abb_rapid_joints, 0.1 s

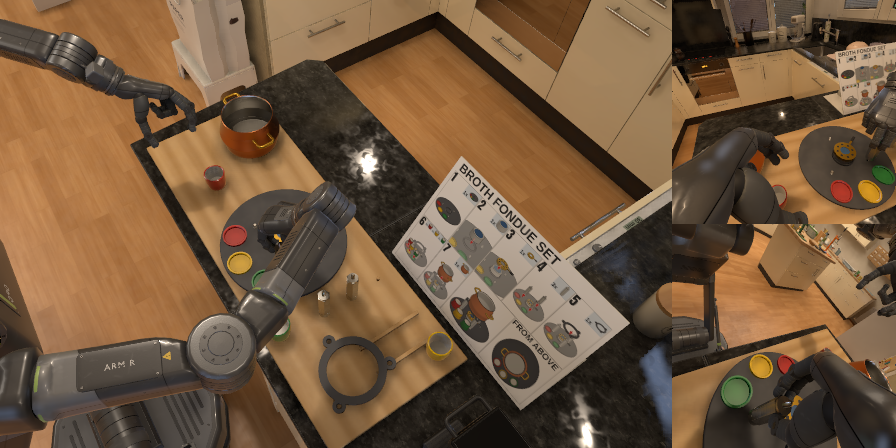R joints 83 24 -85 55 121 -89 -92, 521 -117 117, 0 1 -100, -52 85 1, 18, tips 15 30 124, 24 63 125, 6 63 125, -10 43 56, -22 42 51. L joints 106 68 -99 124 78 -48 73, 442 170 246, 0 -53 -85, -100 0 0, 66, tips 15 -7 125, 24 -87 126, 6 -87 125, -10 -40 66, -22 -39 59. Torso joints 388. Base. Camera 310 -640 1074, 30 45 -84, 84 -55 0
T_ROB_R: MoveAbsJ [83.1,24.1,-84.9,55.0,121.1,-88.6,-91.8], vmax, fine, tool0;
T_ROB_R: g_MoveTo 18.2;
T_ROB_R: Set_thumb [15.5,29.6,123.9];
T_ROB_R: Set_index [24.1,62.9,125.1];
T_ROB_R: Set_middle [6.4,62.8,125.2];
T_ROB_R: Set_ring [-10.3,42.9,55.8];
T_ROB_R: Set_little [-21.9,41.6,51.0];
T_ROB_L: MoveAbsJ [105.5,68.4,-98.8,123.7,78.0,-47.7,73.5], vmax, fine, tool0;
T_ROB_L: g_MoveTo 65.7;
T_ROB_L: Set_thumb [15.2,-6.5,124.6];
T_ROB_L: Set_index [23.6,-87.2,125.5];
T_ROB_L: Set_middle [6.1,-87.3,125.0];
T_ROB_L: Set_ring [-9.8,-39.9,66.0];
T_ROB_L: Set_little [-21.5,-39.0,59.4];
Set_torso [387.9];
Set_base [0.0,0.0,0.0];

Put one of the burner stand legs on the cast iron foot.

T_ROB_R: MoveAbsJ [82.8,24.0,-84.9,55.0,120.9,-88.3,-91.9], vmax, fine, tool0;
T_ROB_R: g_MoveTo 3.3;
T_ROB_R: Set_thumb [16.9,42.0,120.5];
T_ROB_R: Set_index [22.8,55.9,123.0];
T_ROB_R: Set_middle [6.1,56.2,122.8];
T_ROB_R: Set_ring [-10.5,43.2,55.6];
T_ROB_R: Set_little [-21.5,41.6,50.9];
T_ROB_L: g_MoveTo 66.0;
T_ROB_L: Set_thumb [15.4,-6.2,124.6];
T_ROB_L: Set_index [23.5,-87.6,125.5];
T_ROB_L: Set_middle [6.1,-87.1,125.3];
T_ROB_L: Set_ring [-9.8,-39.9,66.1];
T_ROB_L: Set_little [-21.4,-39.0,59.5];
Set_base [0.1,0.0,0.0];
